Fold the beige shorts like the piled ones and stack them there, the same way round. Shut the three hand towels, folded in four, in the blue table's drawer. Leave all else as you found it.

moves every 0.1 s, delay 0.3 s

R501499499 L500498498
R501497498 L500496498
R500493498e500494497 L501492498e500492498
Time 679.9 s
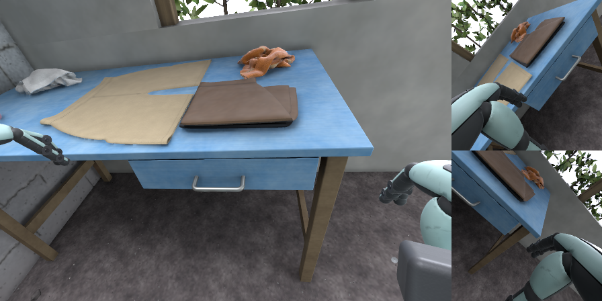C538 R534551277500600500527500596080t513490603i518589604m503590605e601509238 L428542299500600500473500404081t513510603i518411604m503410605e365536249 E517513

R500488498501500500500e499487494 L501488497501500500500e499485495
R500483497e499482492 L500484496e498480493
R500480497e498478491 L500480496e498473491
R500479498e498477491 L500478498e499469491
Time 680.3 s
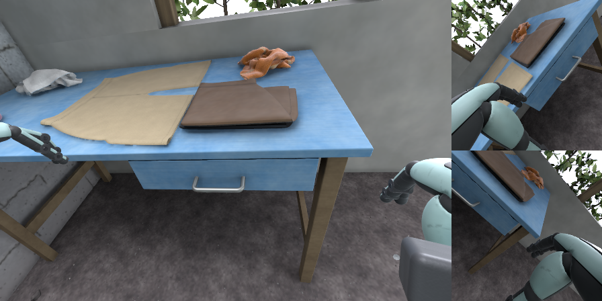C537 R535551278500600500527500596080t513490603i518589604m503590605e601508237 L429542300500600500473500404081t513510603i518411604m503410605e365536249 E517513

R501476499501500500500e498475490 L501475499501500500500e499467492
R501472499e497473489 L501472499e500465491
R500476498e497476491 L500476498e499468491
R501480498e498478492 L500479498e499469492
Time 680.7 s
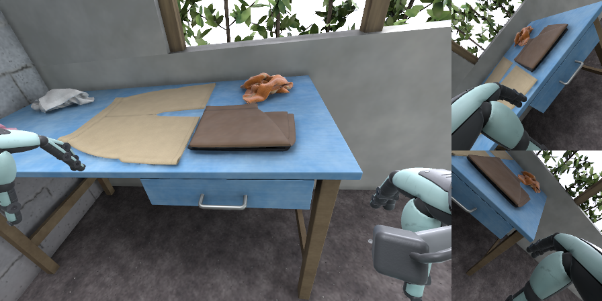C533 R537555285501600501528499596080t513490603i518589604m503590605e602511240 L431546308500600501472501404081t513510603i518411604m503410605e366537254 E517513

R501479499e497476492 L501478499e499466491
R500477499e497475492 L501476498e500464490
R500479499e497477493 L500478498e500466491
R501480499e497478493 L500479499e500467491
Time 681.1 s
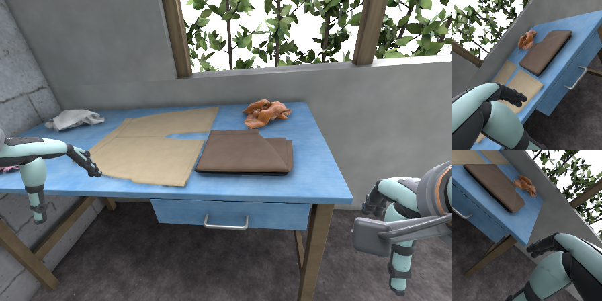C530 R540560292501600501528499596080t513490603i518589604m503590605e603514242 L434551316500600501471501404081t513510603i518411604m503410605e368538259 E517513

R501480499e497478493 L501479499e500466491
R501479499e497478493 L501479499e501466492
R501479499e497478493 L501478498e501465492
R501478499e497478494 L500478498e502464491
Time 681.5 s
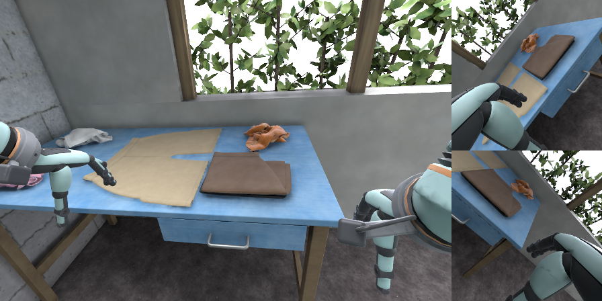C526 R542564300501600501529499596080t513490603i518589604m503590605e604516246 L436555324500600501471501404081t513510603i518411604m503410605e370536263 E517513

R501477499e496477493 L500477499e502463491
R501479499e496479494 L501478499e503464492
R501480499e497480495 L501480499e503465492
R501481499e497480495 L500481499e503465492
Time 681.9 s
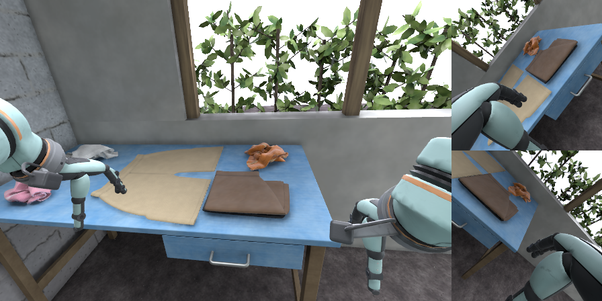C523 R544568307501600501529499596080t513490603i518589604m503590605e604518249 L439558332500600501471501404081t513510603i518411604m503410605e373533267 E517513

R501480499e496479495 L500479499500500500500e504462492
R500477499e496477495 L501476498e506460491
R501479499e496479495 L501478498e506462492
R501480499e497480496 L500479499e506464492
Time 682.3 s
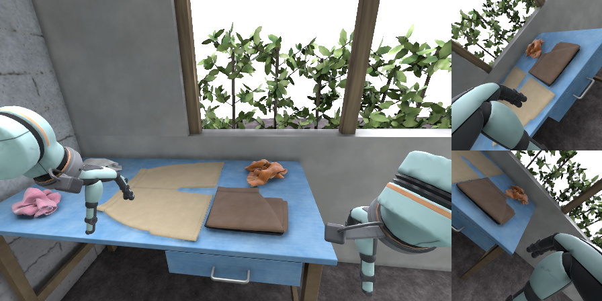C521 R546571313501600501529499596080t513490603i518589604m503590605e605520253 L441562338500600501470501404081t513510603i518411604m503410605e376529269 E517513

R501480499e497480496 L500480499e507464493
R501481499499500500500e497480496 L501480499500500500500e507464493
R501480499e497480496 L501479499e508464494
R501480499e497480496 L500479499e508465494
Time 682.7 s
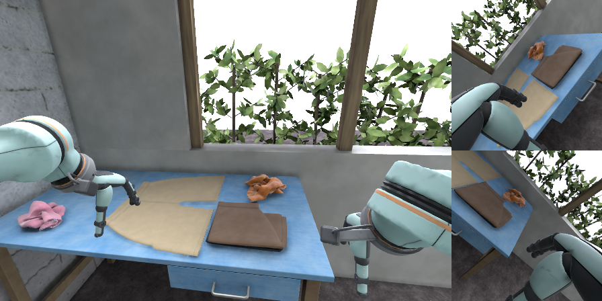C518 R548573319501600501529499596080t513490603i518589604m503590605e605521256 L443563344500600501470501404081t513510603i518411604m503410605e380524271 E517513

R500479499e497480496 L500479499e508466494
R500480499e497480497 L501480499e508468495
R501481500e497480497 L501481499500500500500e508469496
R501482500e498481497 L501482499e508469497
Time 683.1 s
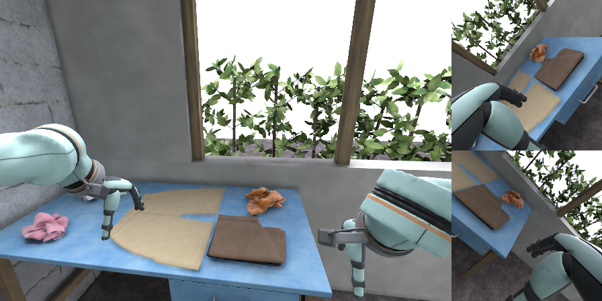C516 R550574323501600500529500596080t513490603i518589604m503590605e605522258 L444565348500600501470501404081t513510603i518411604m503410605e385519273 E517513

R501485499e498482498 L500484499e508470498
R501489499500500501500e498486499 L500488499e507476498
R500493499e499492499 L501493499500500500500e505486499
Le503495500
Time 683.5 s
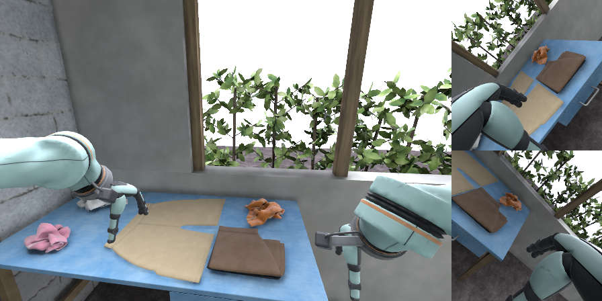C515 R551577327501600500530500596080t513490603i518589604m503590605e605523261 L445568353500600500470500404081t513510603i518411604m503410605e389515275 E517513

R501498499
R501498499
hold
hold
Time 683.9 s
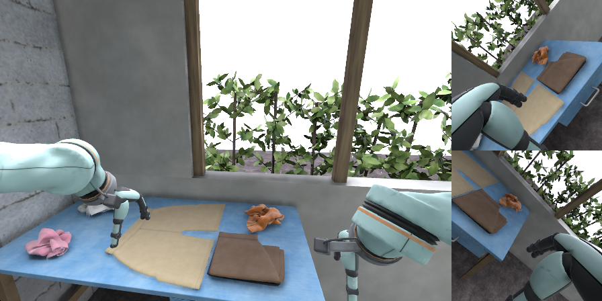C514 R551579328500600500529500596080t513490603i518589604m503590605e605524262 L446569354500600500470500404081t513510603i518411604m503410605e391514276 E517513

E502503
E513521
E531550
E547577
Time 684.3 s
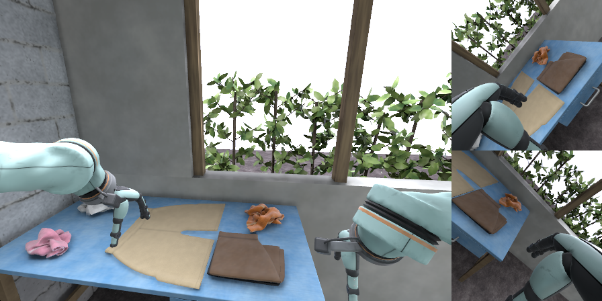C515 R551578328500600500530500596080t513490603i518589604m503590605e605524261 L446569354500600500470500405081t513510603i518411604m503410605e391514276 E517513

E553586
E544572
hold
hold
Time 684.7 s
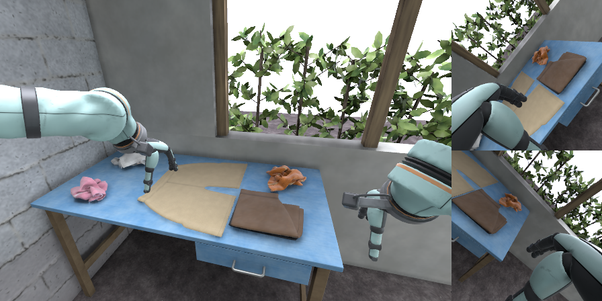C530 R568572319500600500545500589080t513490603i518589604m503590605e609517244 L468563362500600500455500411081t513510603i518411604m503410605e401508294 E526529

hold
L500498498
hold
hold
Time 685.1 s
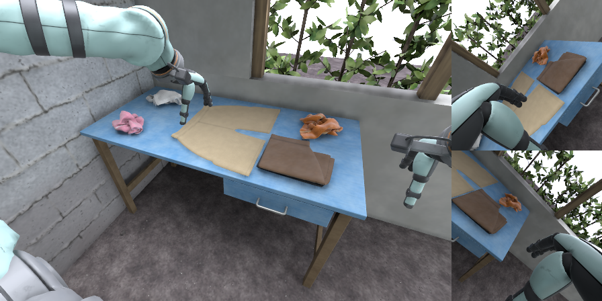C538 R576569314500600500553500585080t513490603i518589604m503590605e610514235 L481560365500600500447500415081t513510603i518411604m503410605e407505304 E531537

hold
E496500
E480498
E454494
E422489
E392485
E369482
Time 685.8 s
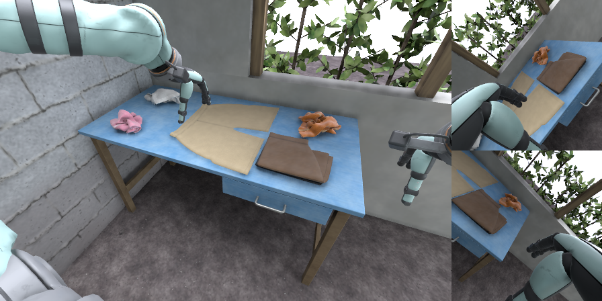C538 R572569317500600500549500587080t513490603i518589604m503590605e610514240 L475560364500600500451500413081t513510603i518411604m503410605e404505300 E529537

E353480
E346479
E348479
E360481
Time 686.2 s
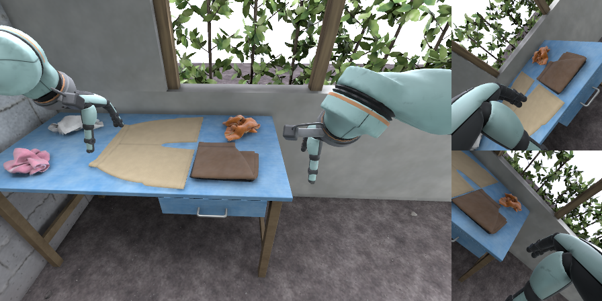C535 R523570341500600500504500600080t513490603i518589604m503590605e592516290 L415561338500600500496500400081t513510603i518411604m503410605e382506249 E502533

E380483
E407487
E440492
hold
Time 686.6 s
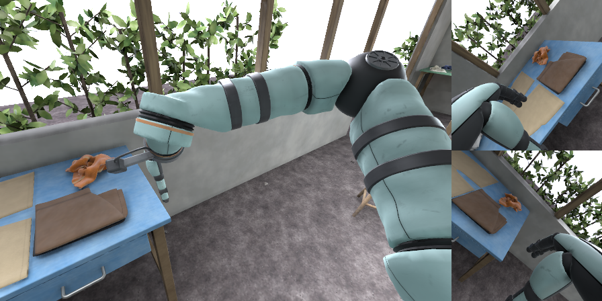C529 R449573333500600500442500582080t513490603i518589604m503590605e535518335 L365563265500600500558500418081t513510603i518411604m503410605e393508174 E464528

hold
hold
hold
hold
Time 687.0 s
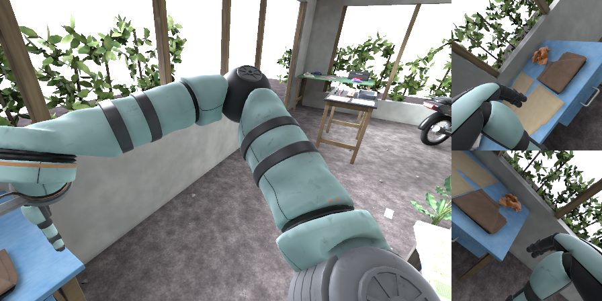C527 R423574317500600500423500564080t513490603i518589604m503590605e505519340 L360564229500600500577500436081t513510603i518411604m503410605e411509148 E449526

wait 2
E490498
E465494
E432488
E405484
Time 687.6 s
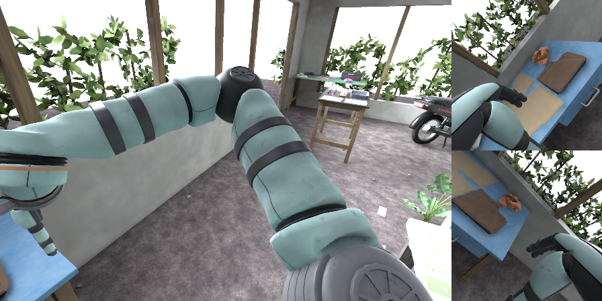C526 R422574316500600500422500563080t513490603i518589604m503590605e504519341 L360564228500600500578500437081t513510603i518411604m503410605e411509147 E448526

E394482
E403484
E431489
hold
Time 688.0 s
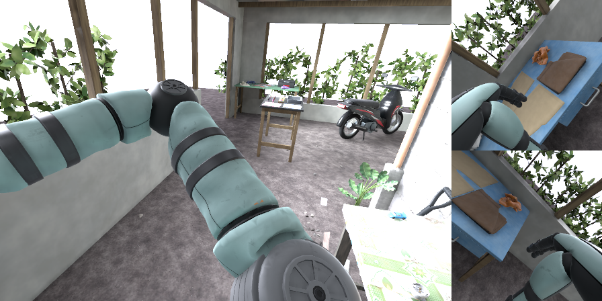C522 R396575284500600500405500532080t513490603i518589604m503590605e464521336 L368566179500600500595500468081t513510603i518411604m503410605e445511122 E428522

hold
hold
hold
hold
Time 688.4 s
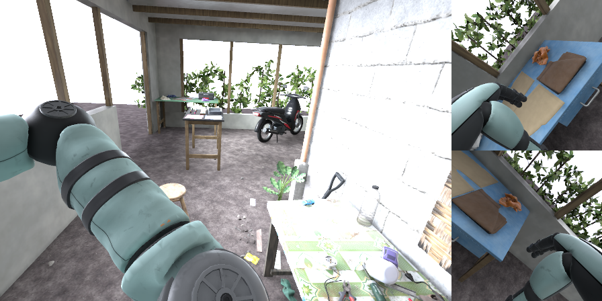C519 R386576259500600500400500509080t513490603i518589604m503590605e440522325 L383567150500600500600500491081t513510603i518411604m503410605e471512113 E414520

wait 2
E507501
E524504
E549509
E577514
E604518
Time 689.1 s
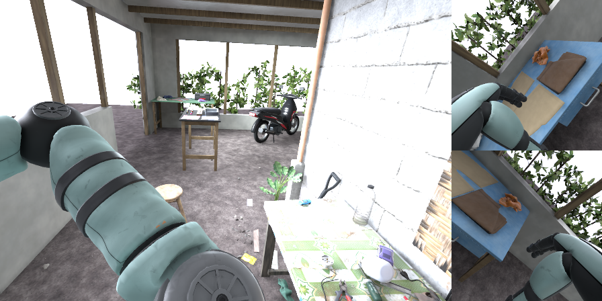C520 R386576260500600500400500510080t513490603i518589604m503590605e441522325 L382567152500600500600500490081t513510603i518411604m503410605e470512113 E415520

E627522
E646526
E659529
E666530
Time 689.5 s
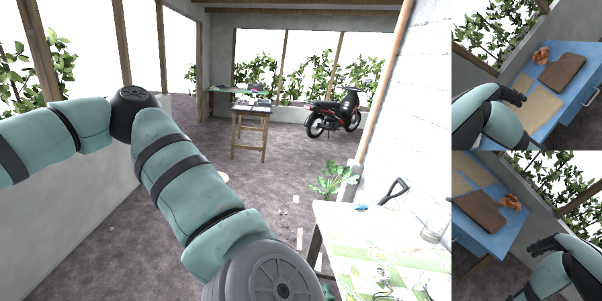C524 R404575296500600500410500543080t513490603i518589604m503590605e478520339 L363565196500600500590500457081t513510603i518411604m503410605e432510130 E435524

E667530
E662529
E649527
E632524
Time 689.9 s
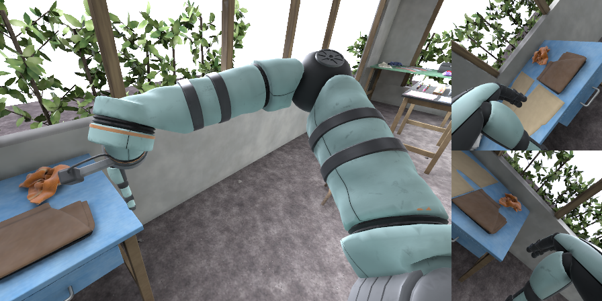C532 R470571341500600500459500591080t513490603i518589604m503590605e554517326 L374562290500600500541500409081t513510603i518411604m503410605e385507195 E475531

E609519
E582514
E552509
hold
